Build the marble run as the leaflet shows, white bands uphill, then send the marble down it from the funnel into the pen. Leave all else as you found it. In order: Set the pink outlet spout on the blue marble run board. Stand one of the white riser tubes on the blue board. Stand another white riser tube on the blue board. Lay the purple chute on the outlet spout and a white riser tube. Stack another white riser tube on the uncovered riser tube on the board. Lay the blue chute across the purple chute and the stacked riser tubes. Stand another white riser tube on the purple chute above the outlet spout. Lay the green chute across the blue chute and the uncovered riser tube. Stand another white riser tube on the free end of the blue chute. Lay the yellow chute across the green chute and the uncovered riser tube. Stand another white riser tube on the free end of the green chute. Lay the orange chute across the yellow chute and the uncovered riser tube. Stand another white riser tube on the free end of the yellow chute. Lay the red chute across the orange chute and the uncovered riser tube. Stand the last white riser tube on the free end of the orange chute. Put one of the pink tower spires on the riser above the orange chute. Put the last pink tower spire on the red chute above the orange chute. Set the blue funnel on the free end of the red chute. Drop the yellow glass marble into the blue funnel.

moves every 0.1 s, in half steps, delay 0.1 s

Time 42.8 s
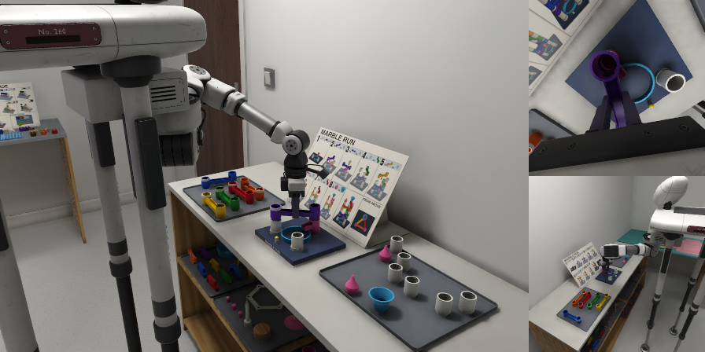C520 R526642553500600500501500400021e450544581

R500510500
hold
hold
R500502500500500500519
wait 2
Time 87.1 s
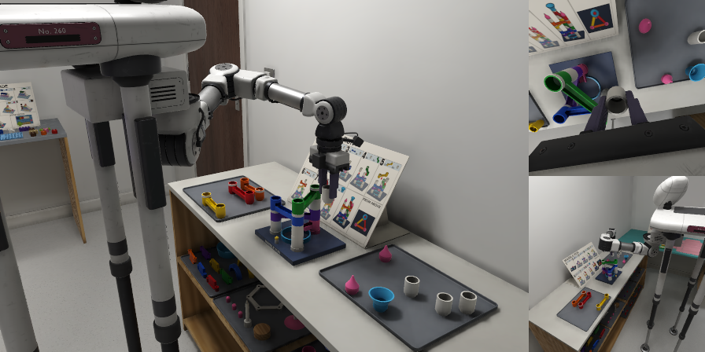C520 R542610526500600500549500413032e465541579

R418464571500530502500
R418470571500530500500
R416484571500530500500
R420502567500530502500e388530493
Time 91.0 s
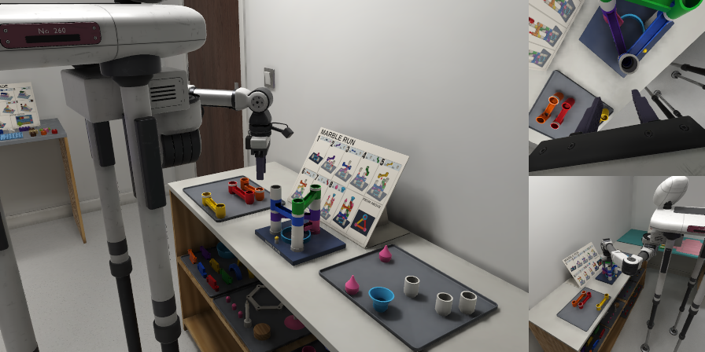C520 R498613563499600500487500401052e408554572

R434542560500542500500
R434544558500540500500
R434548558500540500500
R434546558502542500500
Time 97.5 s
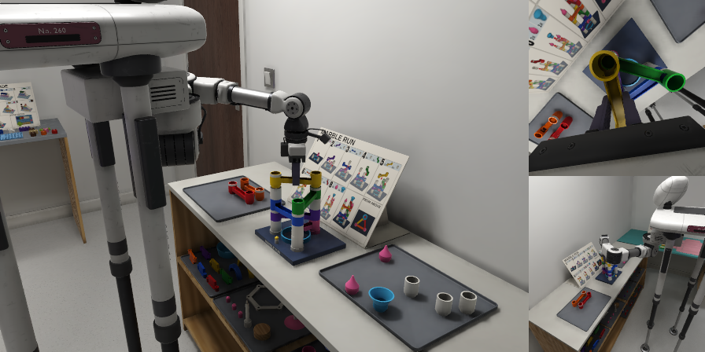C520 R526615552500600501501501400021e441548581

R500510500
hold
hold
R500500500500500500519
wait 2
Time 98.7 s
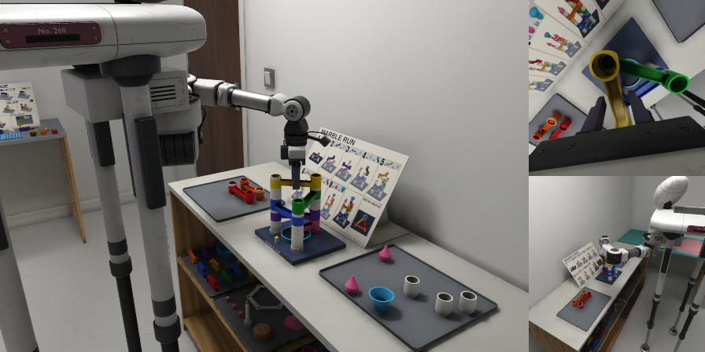C520 R526617552500600501501501400040e441550581

R502446500
R506428492
R515432481
R534454460
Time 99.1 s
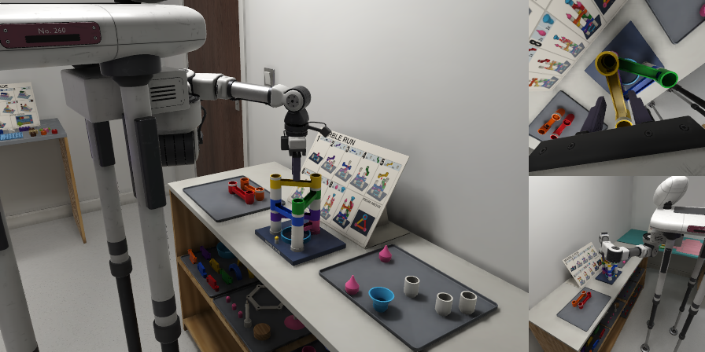C520 R527608552500600501501501400040e441545581

R554478439500500500512e580488499
R567504424
R571520418498502500500
R571532418
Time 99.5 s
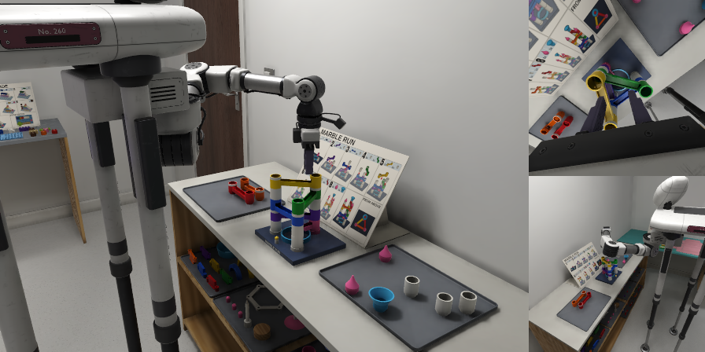C520 R536602541500600501501501400046e455542580

R569538418
R569544420
R569546420500502500500
R569546420
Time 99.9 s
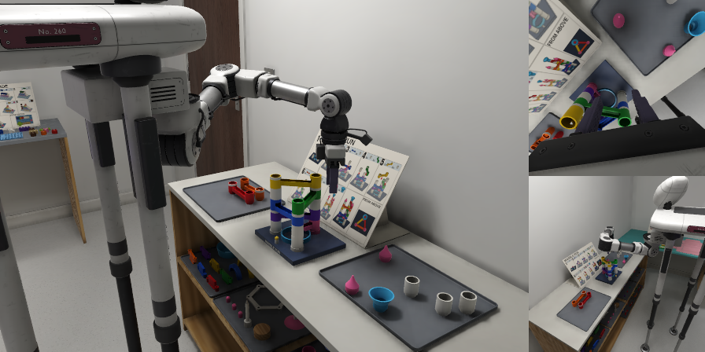C520 R551610524500600500500500400052e478543577

R569544420
R567544420
R567544420500502498500
R569546420
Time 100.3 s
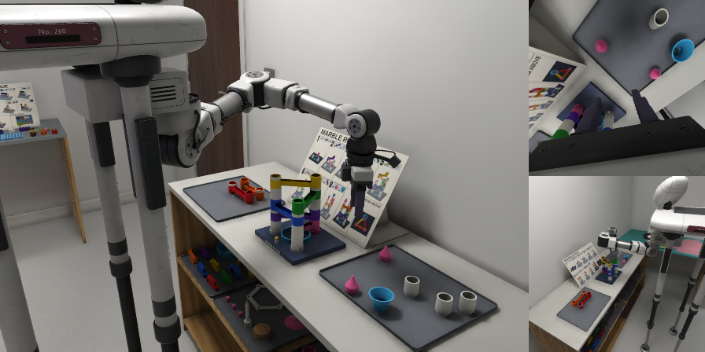C520 R565619507499600500499500400052e499548568

R569546422
R567548422
R567550424500502498500
R564556426
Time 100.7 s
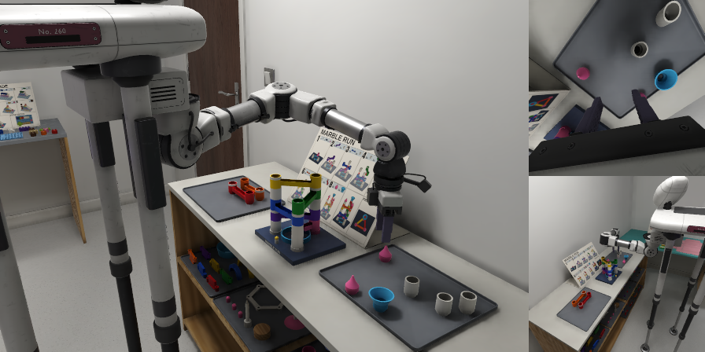C520 R579629491499600500498500400052e517555554

R558558431
R545556449
R528548468
R513528487
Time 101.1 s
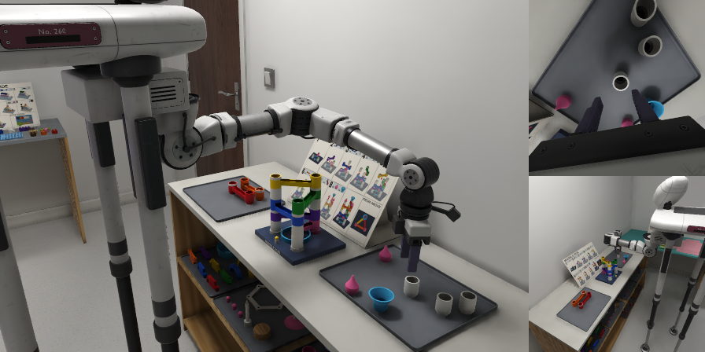C520 R591640477500600500497500400052e529563539

R504510496
R502500500
hold
R500502500
R500520500
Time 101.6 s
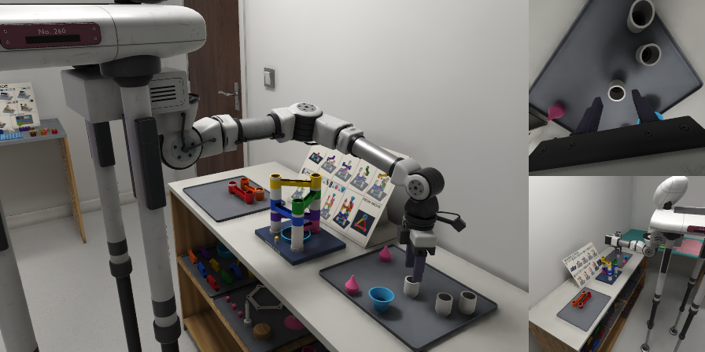C520 R593644475500600500497500400052e530565537

R500540500
R500550500
R500546500
R500530500
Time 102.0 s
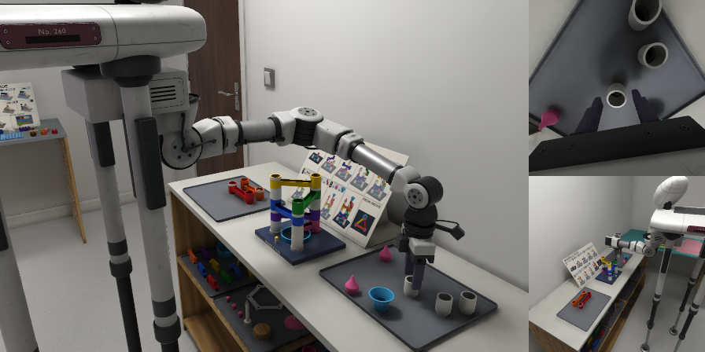C520 R593650475500600500497500400052e531568536

hold
hold
R498500500500500500477
hold
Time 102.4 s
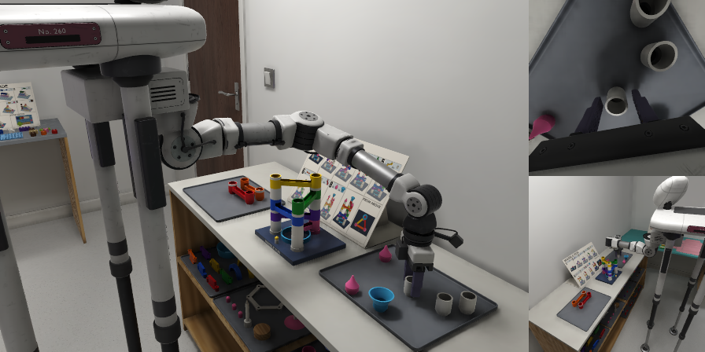C520 R593654475500600500497500400052e531571536

hold
hold
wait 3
R500498500500500500496
hold
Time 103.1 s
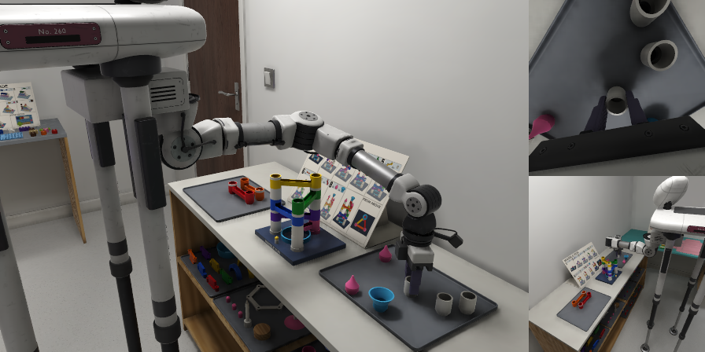C520 R593654475500600500497500400032e531571536

hold
hold
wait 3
R500476502
R496450504
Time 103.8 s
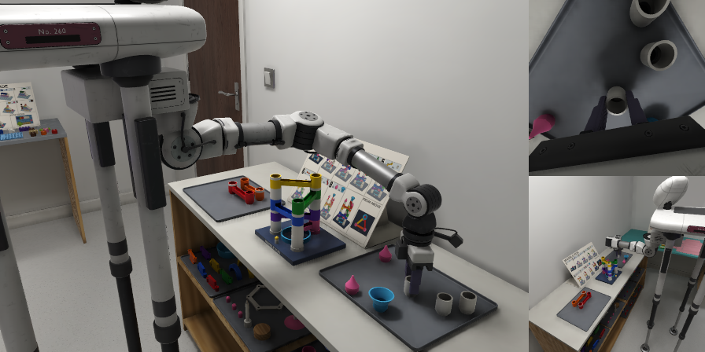C520 R593654475500600500497500400032e531570536

R479432517
R458430532
R441432549e452464571
R429436556e441464577
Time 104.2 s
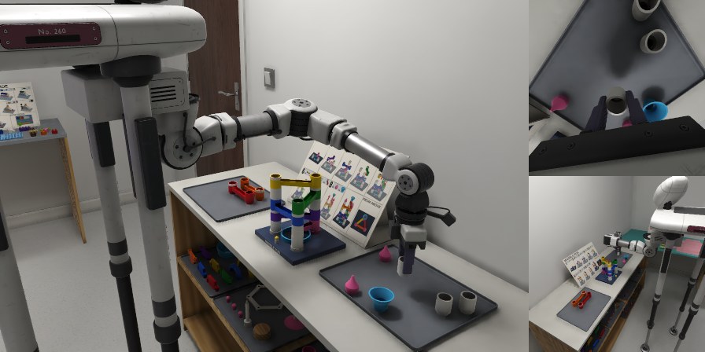C520 R587640480501600500497500400032e527563542

R422442560e433460576
R420446561e428456572
R420446561
R418448561
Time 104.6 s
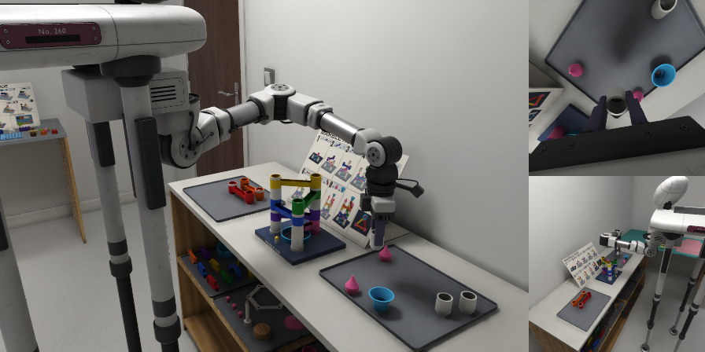C520 R571628492501600500497500400032e514555557

R418450563
R418450563
R418450563
R418450563
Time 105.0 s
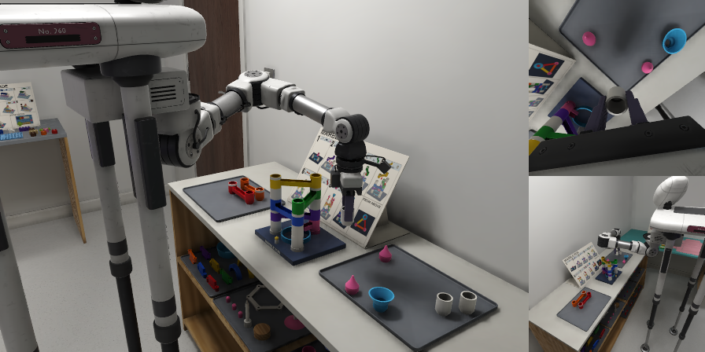C520 R554618505501600501497501400032e496547569

R418452565
R418456565
R420462563e384494527
R424472558e389502522
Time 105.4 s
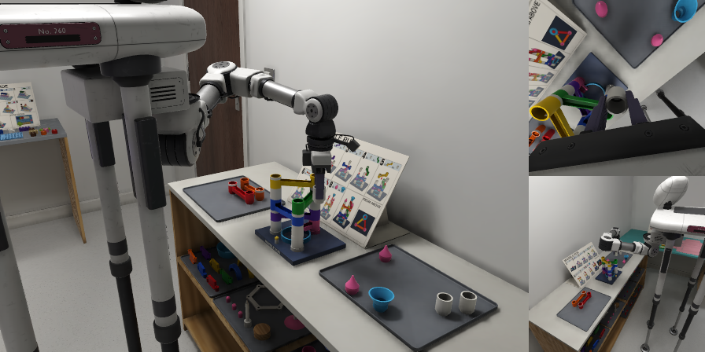C520 R537609518501600501497501400032e473541577

R441492545e415506513
R462508530e446506507
R483510513e478506503
Re492502502
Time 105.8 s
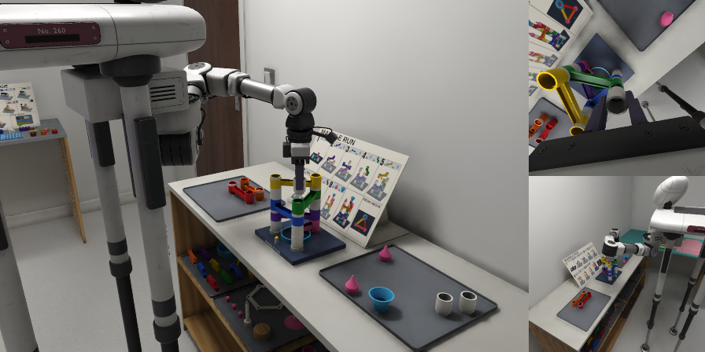C520 R526607526500600501497501400032e455542580

R500500500
hold
R500502500
R500514500
R500526500
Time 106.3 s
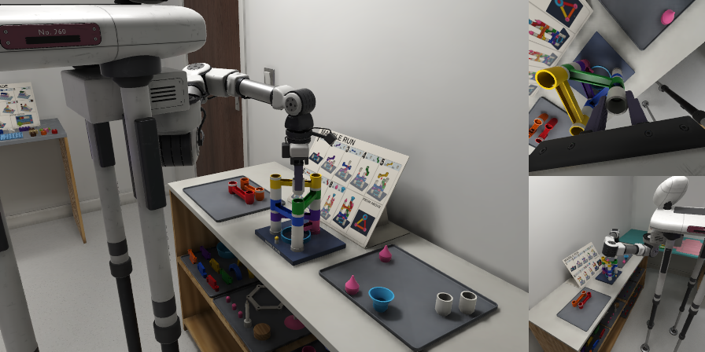C520 R526608526500600501497501400032e454543580

R500528500
R500522500
R500518500
R498516500
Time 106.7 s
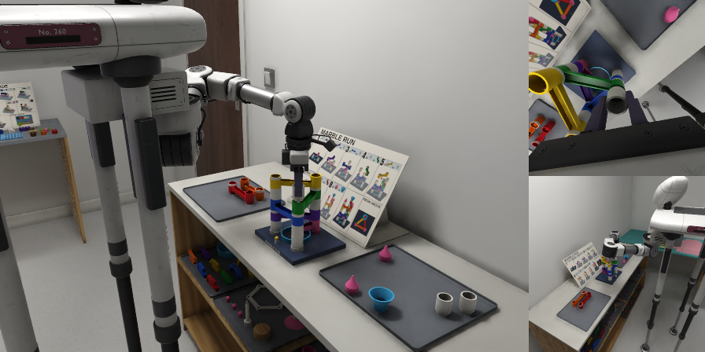C520 R526613527500600501497501400032e455544581

R498510500
R500504500
hold
hold
R500500500500500500520
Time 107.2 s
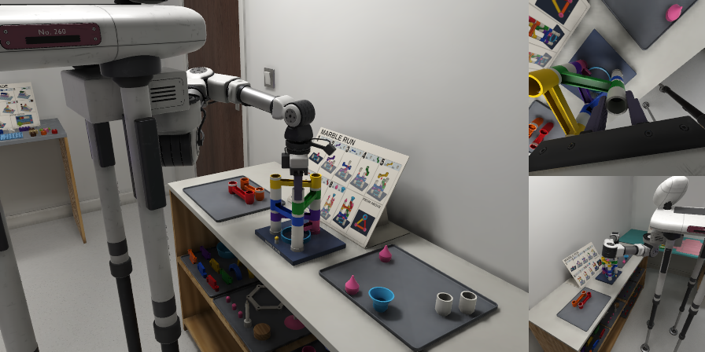C520 R526615527500600501497501400032e455545581

hold
hold
hold
hold
hold
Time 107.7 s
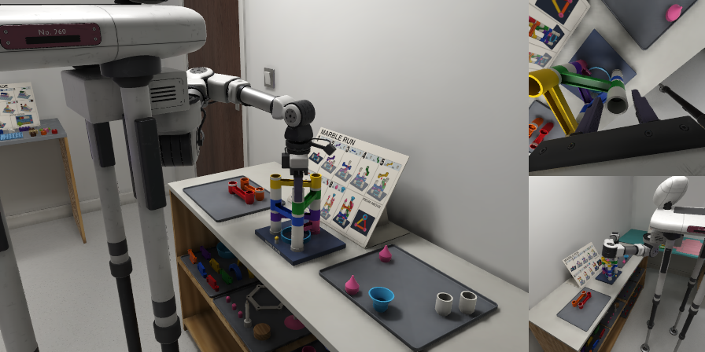C520 R526615527500600501497501400052e455545581

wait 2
R500474500
R500448504
R495432518500502500500
R490436535500506500488
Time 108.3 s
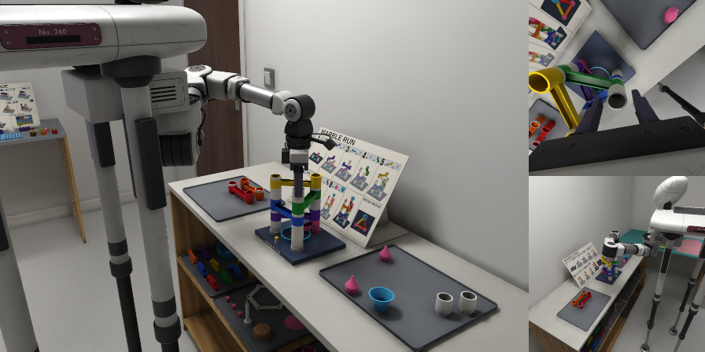C520 R526610527500600501497501400052e454543580

R480450565500512500500
R471468588500518500500
R466486602500522500500
R466500604500524502500
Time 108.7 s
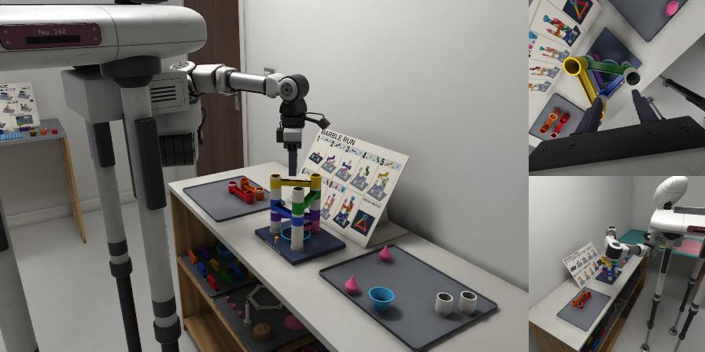C520 R522599539500600501489501401052e441542580

R466510606500524502500
R466516606500524500500
R466518606502524500500
R466520604502526500500
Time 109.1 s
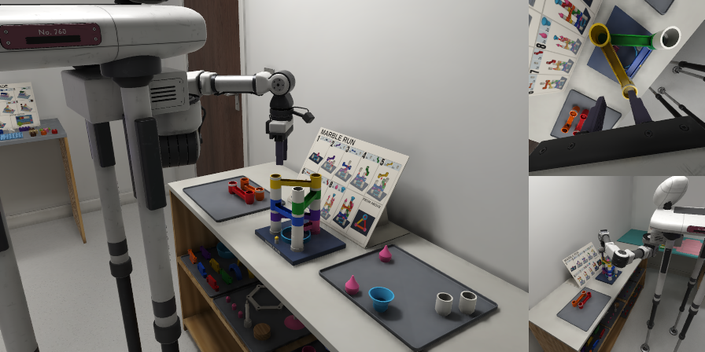C520 R515600560500600500473500404040e426548578

R466520604502526500500
R466522606500524500500
R466520606500524500500
R466520604502524500500
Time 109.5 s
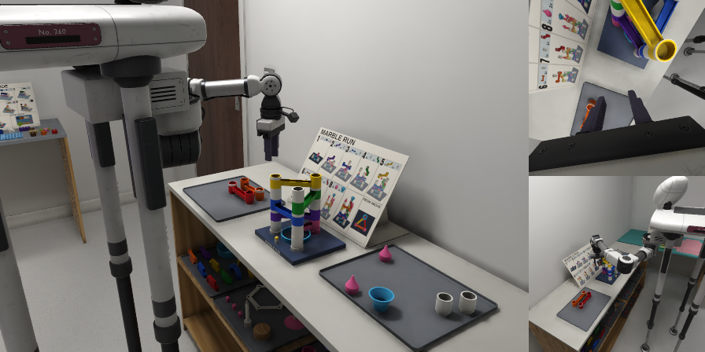C520 R508604582500600500456500410040e418554576

R468520604502524500500
R468522604500524500500e494522500
R468528604500526500500e500524502
R468532602502526500500e506524504
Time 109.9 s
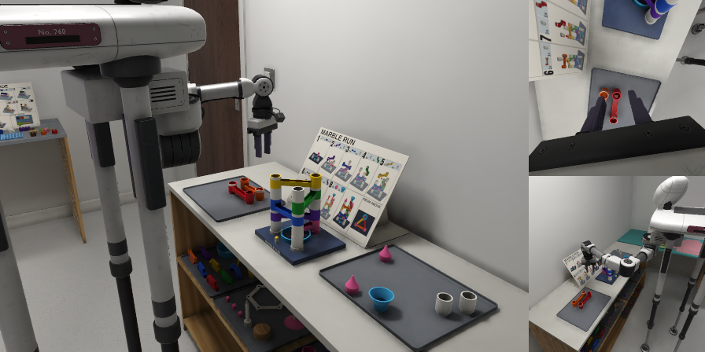C520 R501609604500600500441500419040e415558576

R468542596502524500500
R471554590502524500500
R475568583502524500500
R480580571502524500500
